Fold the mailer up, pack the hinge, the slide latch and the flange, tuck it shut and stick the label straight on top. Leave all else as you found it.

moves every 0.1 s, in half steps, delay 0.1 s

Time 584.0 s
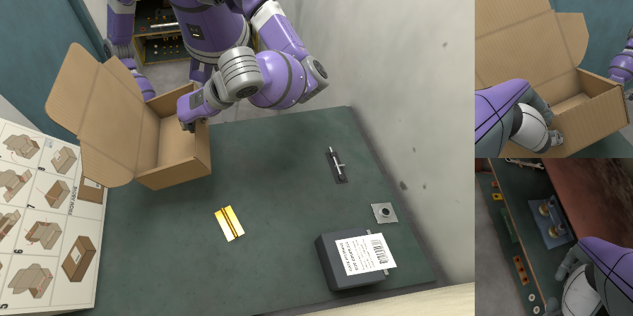C558 R415745411469594511560528425016t517525606i517569608m506544574r490540566e379656477 L475622356500597526600498507000t516458624i521446626m504447624r488448621e543617384

hold
L517522503500502508500
L534546505501506516500
L544558507502508520500
L542556508502508520500
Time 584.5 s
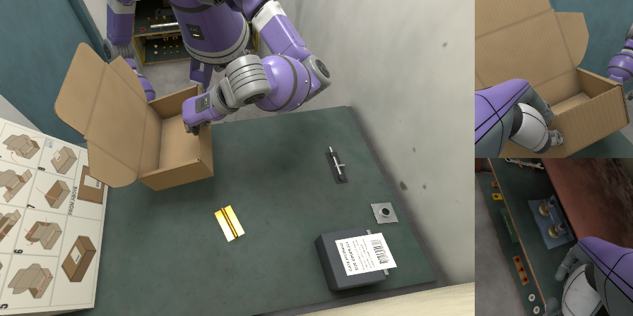C558 R415745411469594511560528425016t517525606i517569608m506544574r490540566e379656477 L479628357494596526600505504000t516458624i521446626m504447624r488448621e550621390

L540556508502508518500
L540560508502508520500
L538560508502508520500
L534562507502508520500
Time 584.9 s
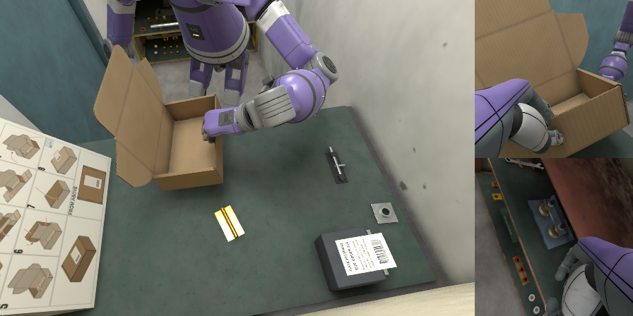C558 R415745410469594511560528425016t517525606i517569608m506544574r490540566e379656477 L487640358482594528598519499000t516458624i521446626m504447624r488448621e556626400

L530564506500508520500
L524564505500506518500
L515560505498504513500
L507548503499502506500
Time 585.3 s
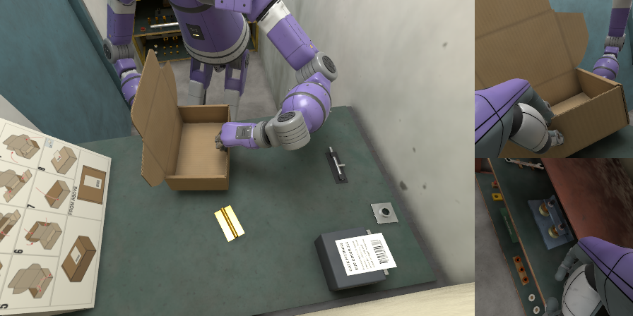C558 R415745410469594511560528425016t517525606i517569608m506544574r490540566e379656477 L492653359471591530595532495000t516458624i521446626m504447624r488448621e556632407

L502538502500502502500
L502526500
L500514500
hold
